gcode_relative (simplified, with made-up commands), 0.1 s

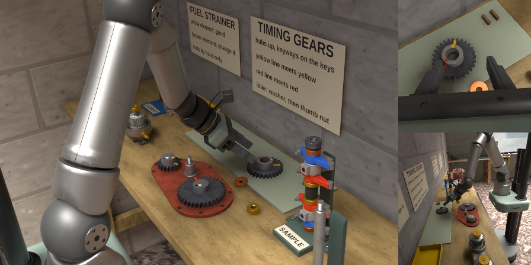R 524 187 76, 64 -33 -69, -46 -89 0, 64. Camera -61 -683 701, 40 78 -47, 87 -49 -8

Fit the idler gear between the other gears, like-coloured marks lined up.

G91 G1 X15.2 Y0.0 Z-2.2 A0.2 B0.1 C0.2 S63.9
